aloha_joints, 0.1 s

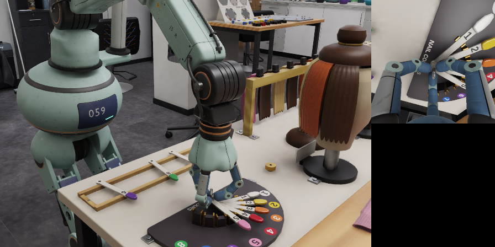R joints 11 60 62 2 53 -1, 601 -125 25, -5 1 -100, 98 -20 -5, 11, tips 0 -12 132, 13 7 132, -12 6 133. Torso joints 274. Base. Camera 995 -644 448, -62 70 -36, 75 67 1
[0.196, 1.044, 1.080, 0.039, 0.931, -0.015, 0.08, 0.000, -0.012, 0.132, 0.013, 0.007, 0.132, -0.012, 0.006, 0.133, 0.274, 0.000, 0.000, 0.000]

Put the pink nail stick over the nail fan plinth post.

[0.196, 1.044, 1.081, 0.039, 0.930, -0.015, 0.00, 0.000, -0.010, 0.130, 0.008, 0.005, 0.129, -0.006, 0.004, 0.129, 0.274, 0.000, 0.000, 0.000]
